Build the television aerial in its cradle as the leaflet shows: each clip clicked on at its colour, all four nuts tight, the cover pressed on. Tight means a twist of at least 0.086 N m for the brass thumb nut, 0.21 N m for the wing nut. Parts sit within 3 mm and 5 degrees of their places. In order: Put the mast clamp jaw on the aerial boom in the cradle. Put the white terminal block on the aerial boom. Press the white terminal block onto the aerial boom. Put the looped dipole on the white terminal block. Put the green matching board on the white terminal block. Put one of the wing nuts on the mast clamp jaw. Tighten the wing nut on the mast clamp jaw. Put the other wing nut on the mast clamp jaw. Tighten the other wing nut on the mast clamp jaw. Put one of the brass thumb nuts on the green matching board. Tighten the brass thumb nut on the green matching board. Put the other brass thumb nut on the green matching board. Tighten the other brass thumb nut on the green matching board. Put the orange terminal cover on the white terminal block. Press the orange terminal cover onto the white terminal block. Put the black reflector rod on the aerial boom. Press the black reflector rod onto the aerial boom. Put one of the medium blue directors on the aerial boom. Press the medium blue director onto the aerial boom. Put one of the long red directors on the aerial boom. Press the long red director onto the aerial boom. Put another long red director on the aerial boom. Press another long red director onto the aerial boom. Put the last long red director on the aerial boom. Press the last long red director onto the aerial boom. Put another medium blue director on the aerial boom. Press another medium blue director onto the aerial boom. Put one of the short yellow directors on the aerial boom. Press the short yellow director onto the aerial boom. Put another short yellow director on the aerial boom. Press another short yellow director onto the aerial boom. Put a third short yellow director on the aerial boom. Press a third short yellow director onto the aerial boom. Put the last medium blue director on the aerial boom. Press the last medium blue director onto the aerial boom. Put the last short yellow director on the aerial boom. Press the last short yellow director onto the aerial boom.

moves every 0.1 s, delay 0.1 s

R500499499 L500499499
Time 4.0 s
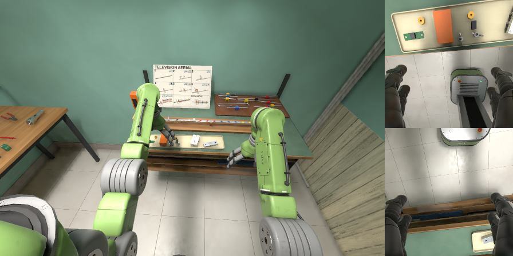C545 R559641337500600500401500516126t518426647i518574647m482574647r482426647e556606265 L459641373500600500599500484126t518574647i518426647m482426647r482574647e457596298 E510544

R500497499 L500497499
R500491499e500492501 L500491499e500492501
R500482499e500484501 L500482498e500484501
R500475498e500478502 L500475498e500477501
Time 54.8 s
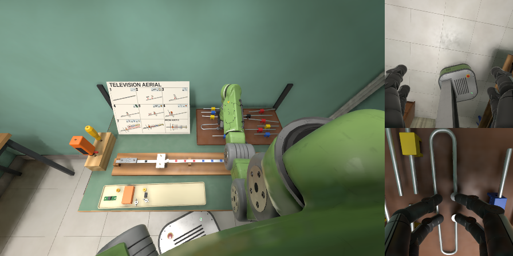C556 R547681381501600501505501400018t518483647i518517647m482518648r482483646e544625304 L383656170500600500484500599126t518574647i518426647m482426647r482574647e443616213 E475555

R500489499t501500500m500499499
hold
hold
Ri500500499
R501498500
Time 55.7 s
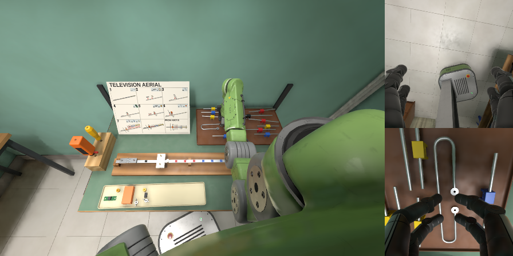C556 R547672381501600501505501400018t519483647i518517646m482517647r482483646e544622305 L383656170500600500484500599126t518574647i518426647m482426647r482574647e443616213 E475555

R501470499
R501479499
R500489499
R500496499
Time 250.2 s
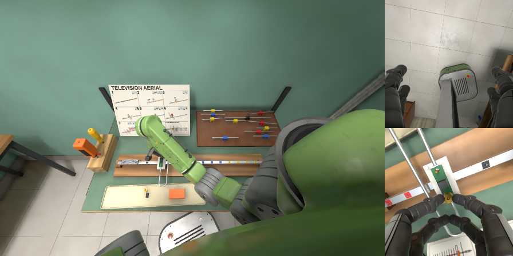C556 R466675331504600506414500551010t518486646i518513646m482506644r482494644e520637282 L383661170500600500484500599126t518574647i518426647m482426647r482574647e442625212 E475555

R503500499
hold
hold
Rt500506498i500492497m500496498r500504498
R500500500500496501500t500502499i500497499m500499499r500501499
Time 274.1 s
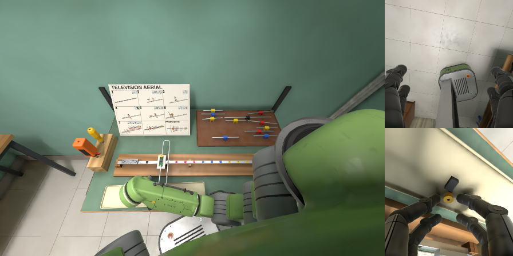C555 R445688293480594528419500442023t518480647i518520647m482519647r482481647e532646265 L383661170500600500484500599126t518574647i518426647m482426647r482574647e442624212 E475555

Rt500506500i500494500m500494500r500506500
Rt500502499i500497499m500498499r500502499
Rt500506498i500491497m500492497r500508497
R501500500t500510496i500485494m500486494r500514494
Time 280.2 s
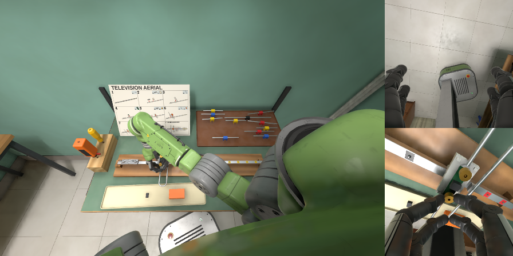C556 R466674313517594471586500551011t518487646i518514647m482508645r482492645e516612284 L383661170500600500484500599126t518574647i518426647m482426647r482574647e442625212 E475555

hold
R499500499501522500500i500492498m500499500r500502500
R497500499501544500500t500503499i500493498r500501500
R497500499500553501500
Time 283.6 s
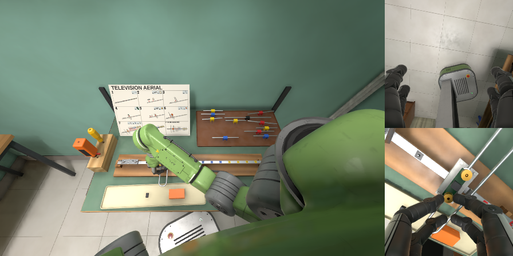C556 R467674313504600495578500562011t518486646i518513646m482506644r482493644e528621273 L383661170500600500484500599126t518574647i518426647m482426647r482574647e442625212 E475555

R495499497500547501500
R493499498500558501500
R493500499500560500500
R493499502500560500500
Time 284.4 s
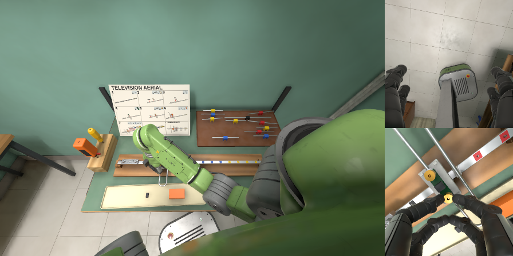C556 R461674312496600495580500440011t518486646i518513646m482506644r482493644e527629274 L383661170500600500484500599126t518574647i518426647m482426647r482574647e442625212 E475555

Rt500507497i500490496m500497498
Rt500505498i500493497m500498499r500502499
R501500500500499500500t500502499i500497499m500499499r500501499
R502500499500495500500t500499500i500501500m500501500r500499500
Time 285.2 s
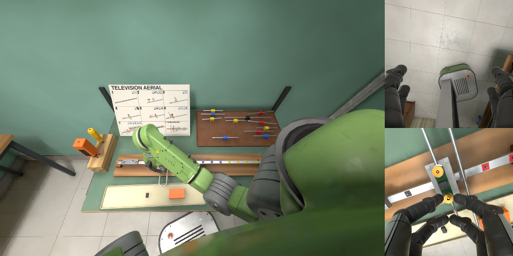C556 R463674312499600494598500481015t519484647i518515646m482508644r482492644e527627274 L383661170500600500484500599126t518574647i518426647m482426647r482574647e442625212 E475555

R510500501500439500500t500498500
R508499503500444500500m500505501r500495501
R505499502500465500500m500506502r500494502
R503500500500486500500m500506502r500494502
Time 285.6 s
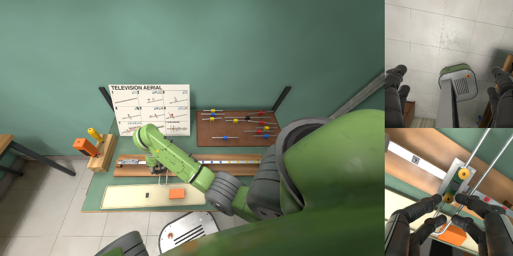C556 R466674313504600495579500561020t519482647i518518647m482513645r482486645e528621274 L383661170500600500484500599126t518574647i518426647m482426647r482574647e442625212 E475555

Rm500505502
hold
Rt500503500i500497500m500499501r500501501
Rt500505500i500495500m500495500r500504501
R501499501
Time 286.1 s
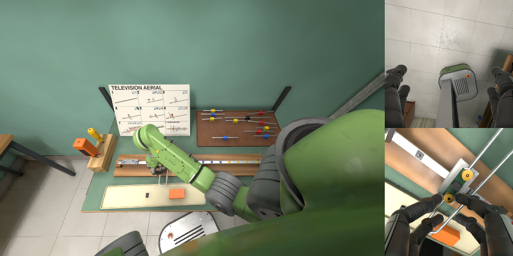C556 R467675313504600495577500563017t519483647i518517647m482517647r482483647e528621273 L383661170500600500484500599126t518574647i518426647m482426647r482574647e442625212 E475555

Rt500502500i500496499m500496499r500504499
R501499500500501500500t500505498i500492497m500493497r500507497
Rt500508496i500487495m500489495r500511495
R500500500500504500500i500488495
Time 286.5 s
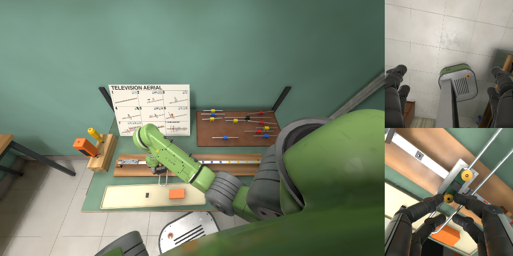C556 R467674313504600495578500562012t519486647i518514647m482510645r482490645e528621274 L383661170500600500484500599126t518574647i518426647m482426647r482574647e442625212 E475555

R498500499500524500500t500509496i500486495m500492497r500508497e499502500
R495499497500547500500
R493499497500558501500t500509497
R492500499500560501500i500488495
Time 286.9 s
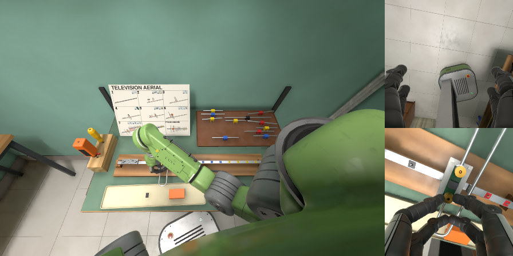C556 R465674312502600494598500522010t519487646i518513646m482506644r482494644e527624274 L383661170500600500484500599126t518574647i518426647m482426647r482574647e442625212 E475555

R493500501500560500500
R494499503500556500500t500508497m500495498r500505498
R497499502500536500500t500507497i500490496m500497499r500503499
R500500501500514500500i500491496m500498499r500502499
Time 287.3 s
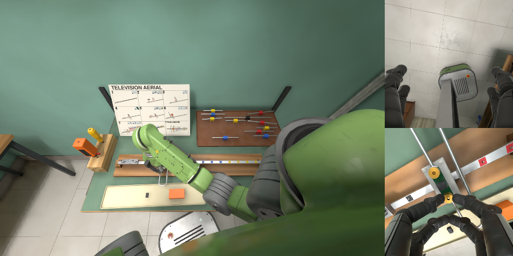C556 R461674313497600495583500444010t518487646i518513646m482506644r482494644e526628274 L383661170500600500484500599126t518574647i518426647m482426647r482574647e442625212 E475555

R501500500t500506498i500492497
Rm500498499r500502499
Rt500504499i500494498m500499500r500501500
Rt500502499i500498499
R502499499500495500500t500500499i500501500m500501500r500499500
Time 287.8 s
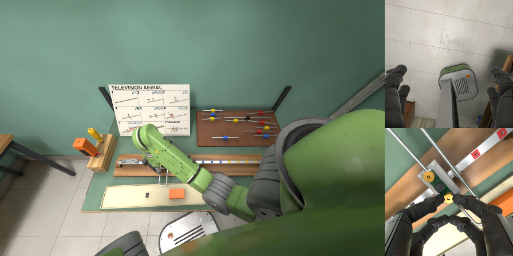C556 R461674313497600495580500440011t518486647i518514646m482507644r482493644e526629275 L383661170500600500484500599126t518574647i518426647m482426647r482574647e442625212 E475555

R505499498500475500500t500499500i500501500m500501500r500499500
R507500497500454500500t500498500i500502500m500502500r500498500
R509500498500443500500t500498500i500502500m500503500r500497500
R510499499500440500500t500497500i500503500m500503500r500497500
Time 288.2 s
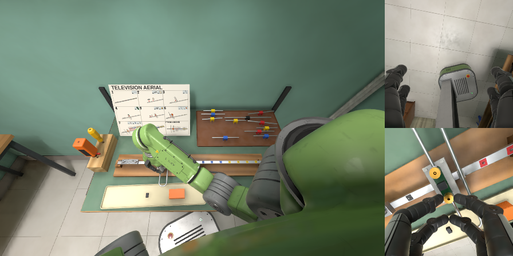C556 R463674312499600494598500481016t518484647i518516647m482508644r482491645e527625274 L383661170500600500484500599126t518574647i518426647m482426647r482574647e442625212 E475555

R510499501500440500500t500498500i500502500m500506501r500495501
R509500503500444500500m500506502r500494502
R506500502500464500500m500506502r500494502
R503500501500486500500m500505501
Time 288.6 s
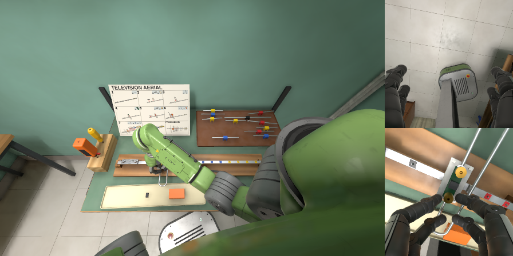C556 R467674313504600495581500558020t518482647i518518647m482514645r482486646e528621274 L383661170500600500484500599126t518574647i518426647m482426647r482574647e442625212 E475555

Rm500503501
Rr500498500
Rt500503500i500497500m500498500r500503500
Rt500505500i500495500m500495500r500505500
Rt500505500i500495500
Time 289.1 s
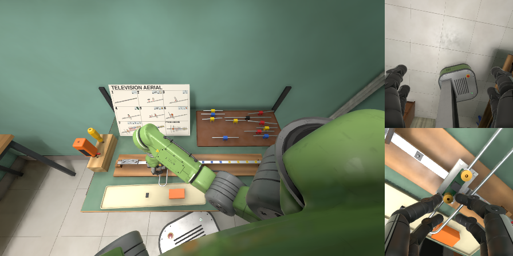C556 R467674313504600495578500563019t518483647i518518647m482517647r482483647e528621274 L383661170500600500484500599126t518574647i518426647m482426647r482574647e442625212 E475555

Rt500503499i500494498m500495498r500505498
Rt500506497i500491496m500491496r500508496
Rt500508496i500488494m500490495r500510495
R500499499500505500500m500492497
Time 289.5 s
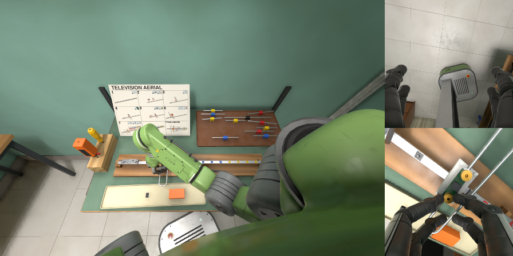C556 R467674313504600495578500563011t518486646i518513646m482511645r482490645e528621274 L383661170500600500484500599126t518574647i518426647m482426647r482574647e442625212 E475555

R497499498500525500500i500489496
R495499497500547501500t500508497i500488496m500495499r500505499
R493499498500558501500m500495498r500505498
R493499499500560500500
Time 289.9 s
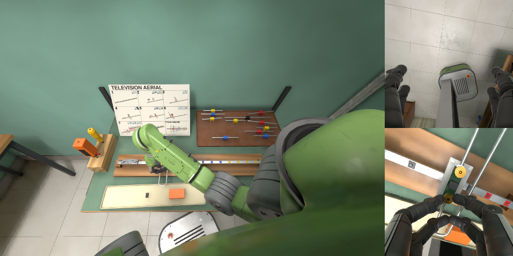C556 R465674312502600494595500532010t518487646i518513646m482506643r482494643e527623274 L383661170500600500484500599126t518574647i518426647m482426647r482574647e442625212 E475555

R493499501500560500500
R494499503500556501500
R496499502500536501500
R499499501500514500500
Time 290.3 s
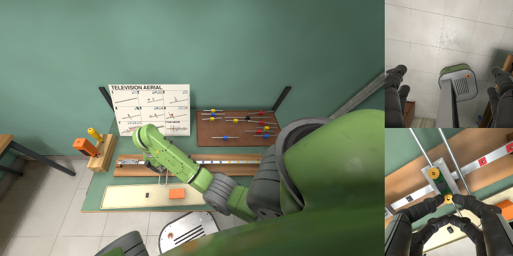C556 R461674313496600495583500444010t518486646i518513646m482506643r482494643e526629274 L383661170500600500484500599126t518574647i518426647m482426647r482574647e442625212 E475555

R501499500
hold
hold
hold
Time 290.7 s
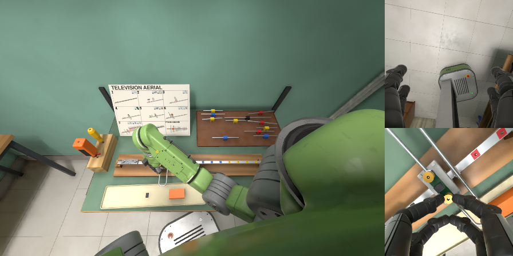C556 R461674313496600495580500439010t518486646i518513646m482506643r482494643e526629275 L383661170500600500484500599126t518574647i518426647m482426647r482574647e442625212 E475555

Rt500504499i500494498m500498499r500502499
R502500499500495500500t500499500i500499500m500499500r500501500
R505500498500475500500i500501500m500501500r500499500
R507500497500454500500t500498500i500502500m500502500r500498500
R509500498500442500500t500498500i500502500m500502500r500498500
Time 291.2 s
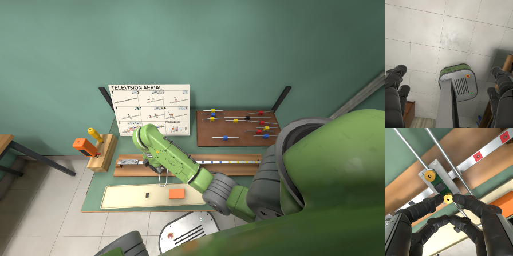C556 R462674312498600494592500460013t518485646i518514647m482507644r482493644e527627274 L383661170500600500484500599126t518574647i518426647m482426647r482574647e442625212 E475555

R510499500500440500500t500497500i500502500m500503500r500497500
R510499502500440500500t500498500
R509500502500444500500t500499500i500502500m500505501r500495501
R506500502500464500500m500506502r500494502
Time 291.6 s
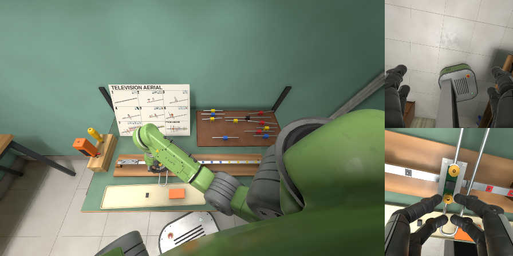C556 R466674312503600494590500544018t518482647i518516647m482510644r482490644e528622274 L383661170500600500484500599126t518574647i518426647m482426647r482574647e442625212 E475555

R502499500500486500500m500506502r500494502
R501499500i500501500m500505502r500495502
hold
Rt500503500i500497500m500499501r500501501
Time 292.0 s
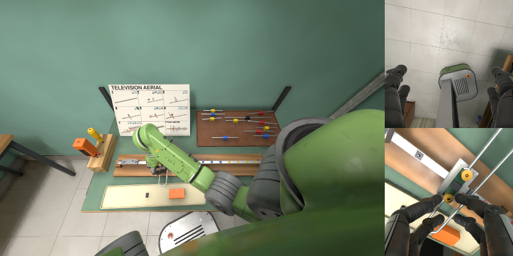C556 R467674313504600495578500563020t518482647i518518647m482517646r482483646e528621274 L383661170500600500484500599126t518574647i518426647m482426647r482574647e442625212 E475555

R501500500t500505500i500495500m500496500r500504500
Rt500505500
Rt500503499i500495498m500495498r500505498
Rt500506497i500491496m500492497r500508497
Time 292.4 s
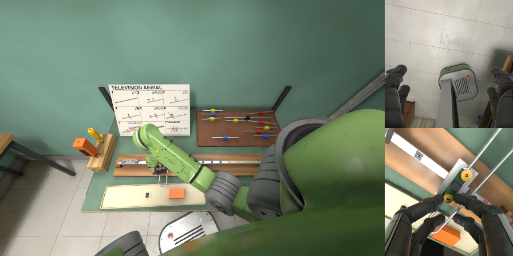C556 R467674313504600495578500563013t518485647i518515647m482513646r482487646e528621274 L383661170500600500484500599126t518574647i518426647m482426647r482574647e442625212 E475555

Rt500508496i500487494m500489495r500511495
R500500500500505500500e500497500 Le500501500
R498499499500525500500t500509497i500487495m500494498r500506498
R495499497500547501500
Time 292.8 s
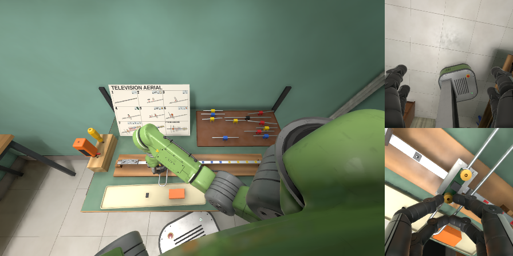C556 R466675312504600494586500550011t518486646i518513646m482506643r482494643e527621274 L383661170500600500484500599126t518574647i518426647m482426647r482574647e442625212 E475555

R493500498500558501500
R493500499500560500500
R493499501500560500500
R494500503500556500500
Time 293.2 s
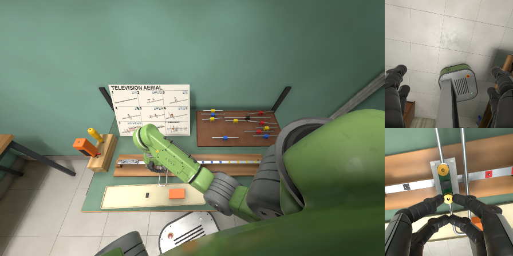C556 R462675312498600494595500468010t518486646i518513646m482506644r482494644e527627274 L383661170500600500484500599126t518574647i518426647m482426647r482574647e442625212 E475555

R497500502500536500500t501508497i500489496m500496498r500504498
Rt501507497i500490496
R501499500500502500500m500497499r500503499
R501499500
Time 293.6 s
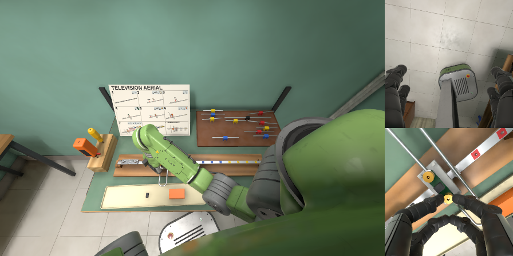C556 R461675313497600495580500440011t518486646i518513646m482506644r482494644e526629274 L383661170500600500484500599126t518574647i518426647m482426647r482574647e442625212 E475555

Rt500506498i500493498m500498499r500502499
Rt500502499i500497499m500499499r500501499
R502500499500495501500t500499500i500501500m500501500r500499500
R505500498500475500500t500498500m500501500r500499500
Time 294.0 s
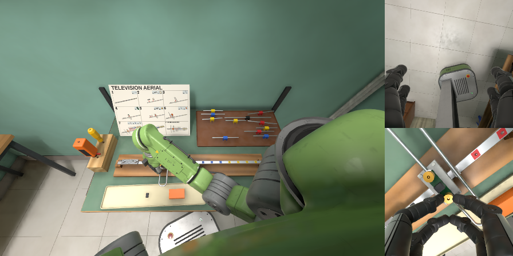C556 R461675313496600495581500441013t518486646i518514647m482507644r482493644e526629274 L383661170500600500484500599126t518574647i518426647m482426647r482574647e442625212 E475555

R508499497500454500500t500498500i500501500m500502500r500498500
R509499498500443500500t500498500i500502500m500503500r500497500
R509500500500440500500t500498500
R509500501500439500500m500505501r500495501
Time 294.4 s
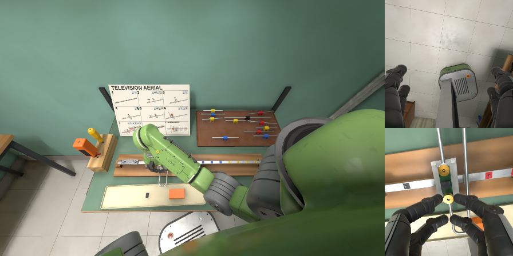C556 R464675312501600494599500513017t518483647i518516647m482510644r482490644e527624274 L383661170500600500484500599126t518574647i518426647m482426647r482574647e442625212 E475555

R509500502500443500500i500502500m500506502r500494502
R506499502500464500500m500506502r500494502
R503499501500487500500m500505502r500495502
R501499500500498500500
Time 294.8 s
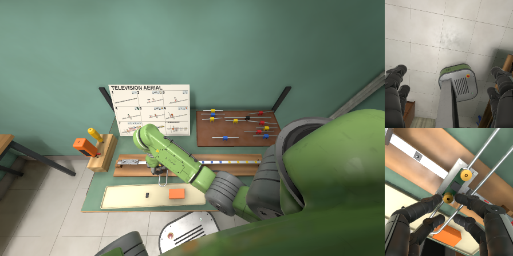C556 R467674313504600495578500563020t518482647i518518647m482516646r482484646e528621274 L383661170500600500484500599126t518574647i518426647m482426647r482574647e442625212 E475555

hold
Rt500503500i500497500m500498500r500502500
Rt500505500i500495500m500495500r500505500
Rt500505500
Rt500503499i500496499m500496499r500504499
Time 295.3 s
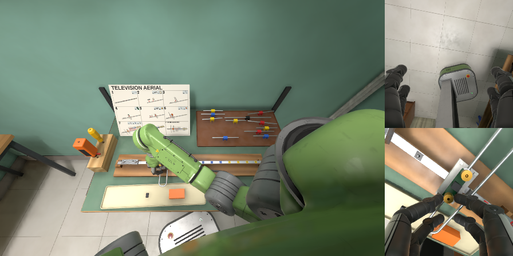C556 R467675313504600495578500563013t518486647i518515647m482514646r482486646e528621274 L383661170500600500484500599126t518574647i518426647m482426647r482574647e442625212 E475555

Rt500506498i500492497m500492497r500508497
Rt500508496i500488494m500489495r500511495
R501500500500504500500i500488495
R498500498500525500500t500509497i500487496m500494498r500506498
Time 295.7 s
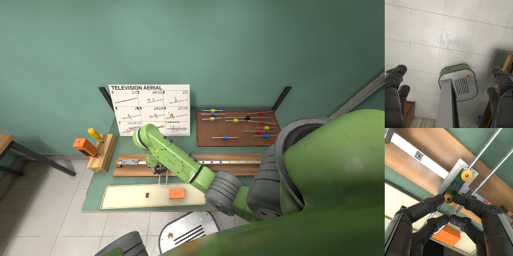C556 R467675313504600495579500561010t518487646i518513646m482506643r482494643e528621274 L383661170500600500484500599126t518574647i518426647m482426647r482574647e442625212 E475555

R495499497500547501500t500509497i500488496m500494498r500506498
R493499498500558501500
R493500500500560500500m500495498r500505498
R493500502500561500500t500507497i500490496m500497499r500503499
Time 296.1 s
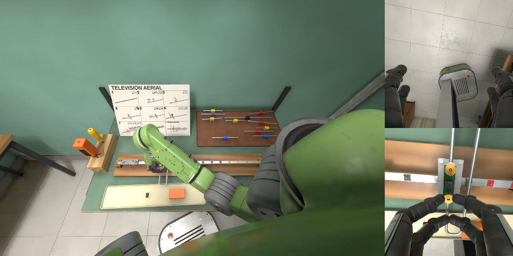C556 R463675312499600493599500489010t518487646i518513646m482506644r482494644e527626274 L383661170500600500484500599126t518574647i518426647m482426647r482574647e442625212 E475555

R494500502500556500500t500506498i500492497m500499500r500501500
R497500502500536500500t500505498i500493497r500501500
Ri500494498m500501500r500499500
Rt500504498i500495498m500501500r500499500
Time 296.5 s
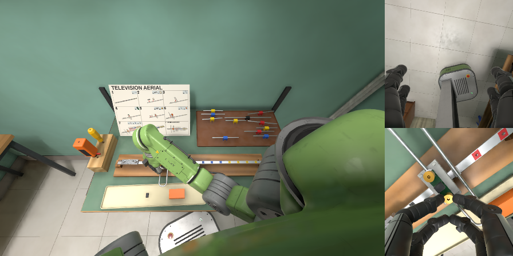C556 R461675313496600495580500439011t518487647i518513646m482507644r482493644e526629274 L383661170500600500484500599126t518574647i518426647m482426647r482574647e442625212 E475555

Rm500501500r500499500
hold
Rt500506498i500493497m500498499r500502499
Rt500507498i500491497m500496499r500504499
Rt501508497i500490496m500495498r500505498
R502500499
Rt500506498i500492497m500498499r500502499
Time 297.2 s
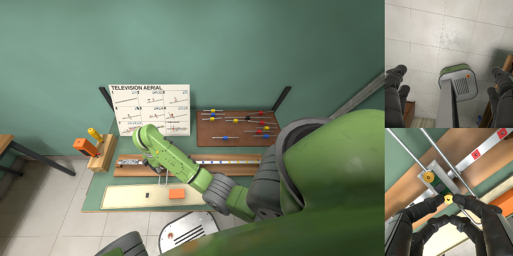C556 R461675313496600495580500440010t519487646i518513646m482507644r482494644e526629274 L383661170500600500484500599126t518574647i518426647m482426647r482574647e442625212 E475555

Ri500493498m500499500r500501500
Rt500505498
Rt500503499i500497499m500499500r500501500
Rt501500500i500500499m500499500r500501500
R503500499500487500500t500499500i500501500m500501500r500499500
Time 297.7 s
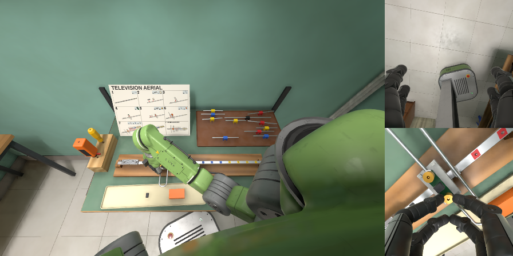C556 R461675312496600495580500440011t518486647i518513646m482507645r482493645e526629274 L383661170500600500484500599126t518574647i518426647m482426647r482574647e442625212 E475555

R506500498500464500500t500499500i500502500
R509500498500447500500t500498499i500502500m500502499r500498499
R510499499500441500500t500497500i500503500m500503500r500497500
R509499500500440500500t500497500m500504500r500496500
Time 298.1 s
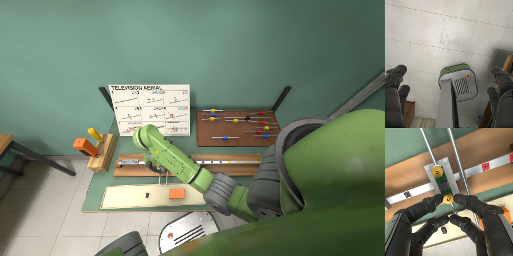C556 R464675312500600494600500491016t519484647i518516646m482508644r482492644e527625274 L383661170500600500484500599126t518574647i518426647m482426647r482574647e442625212 E475555

R509499502500439500500t500498500m500504501r500496501
R507500502500452500500m500506501r500494501
R504500501500476500500m500505501r500494501
Rm500505501r500495501
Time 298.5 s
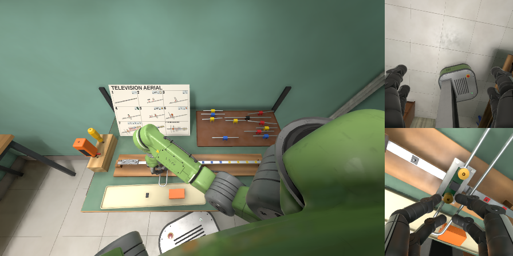C556 R467675313504600495579500562020t519481646i518517646m482514645r482486645e528622273 L383661170500600500484500599126t518574647i518426647m482426647r482574647e442625212 E475555

R501499500m500503501r500497501
Ri500501500
Rt500505500i500496500m500497501r500503501
hold
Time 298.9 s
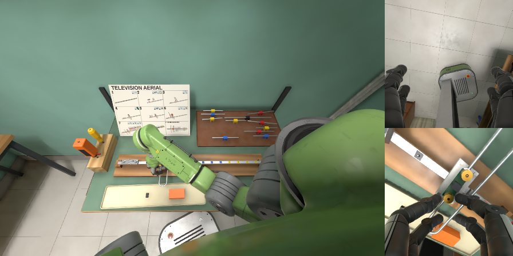C556 R467675313504600495578500563019t519482646i518517646m482517646r482483646e528622273 L383661170500600500484500599126t518574647i518426647m482426647r482574647e442625212 E475555

Rt500505500m500496500r500504500
Rt500502499i500497499m500496499r500504499
Rt500505498i500492497m500493497r500508497
Rt500508496i500487495m500489495r500512495
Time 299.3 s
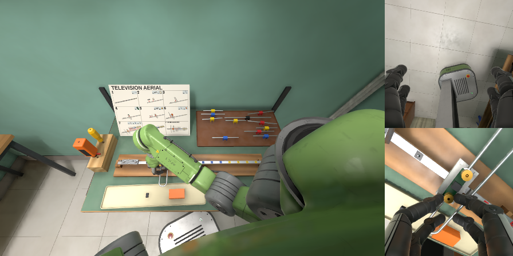C556 R467675313504600495578500563013t519486646i518515646m482512646r482488646e528622273 L383661170500600500484500599126t518574647i518426647m482426647r482574647e442625212 E475555

R500499499500513500500m500490496
R497499498500537500500t500509497i500487495m500493497r500507497
R494499498500554501500
R493499498500560501500
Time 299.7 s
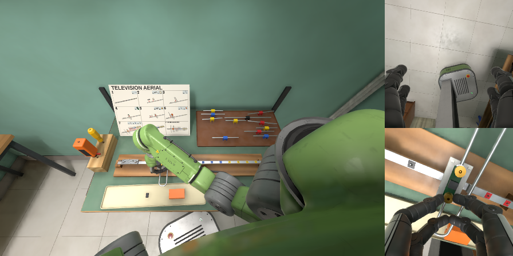C556 R465675312503600494595499532011t518486646i518513646m482506643r482494643e528623274 L383661170500600500484500599126t518574647i518426647m482426647r482574647e442625212 E475555

R493499500500560500500
R493500502500560500500e498510502
R495500502500547501500e499506501
R498499501500524501500i500489496r500504499
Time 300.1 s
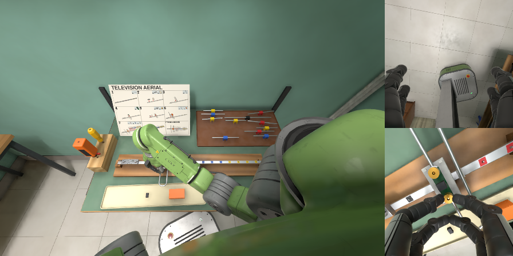C556 R462674312497600495583500444010t518487646i518513646m482506643r482494643e527628274 L383661170500600500484500599126t518574647i518426647m482426647r482574647e442625212 E475555

R501499500t500508497i500490496m500496499
R502499500500501500500t500507497
Rm500497499r500503498
Ri500491497r500502499
Rt500504499i500496499m500499500r500501500
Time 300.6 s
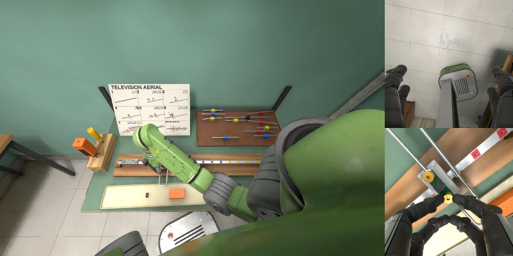C556 R462674313496600495580500439011t518486646i518513646m482507644r482494644e527628274 L383660170500600500484500599126t518574647i518426647m482426647r482574647e442625212 E475555

R501500500500499500500t500501500i500499500m500499500r500501500
R503500499500486500500t500499500i500501500m500501500r500499500
R506500497500463500500t500498500i500501500m500502500r500499500
R509500497500447500500t500497500i500502500m500503500r500498500
